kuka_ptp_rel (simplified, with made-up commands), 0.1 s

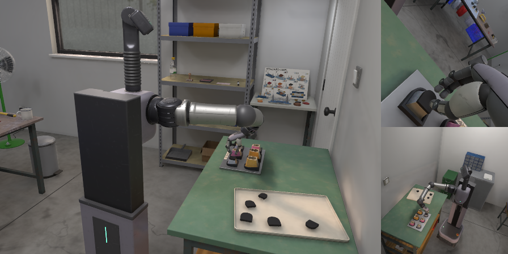R joints 99 76 62 85 132 76 77, 415 -322 901, 0 0 -100, -16 99 0, 11, tips 13 27 104, 19 51 105, 5 51 105, -8 34 55. Torso joints 798. Base. Camera -926 -713 1505, 86 40 -33, 43 -90 2

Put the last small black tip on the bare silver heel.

PTP_REL {A1 0.45, A2 0.86, A3 0.04, A4 0.67, A5 -0.44, A6 1.02, A7 -0.57}
GRIP(18.7)
SET_thumb({thumb_x 0.4, thumb_y -5.6, thumb_z -0.4})
SET_index({index_x 0.0, index_y 5.8, index_z -0.1})
SET_middle({middle_x 0.0, middle_y 5.8, middle_z -0.1})
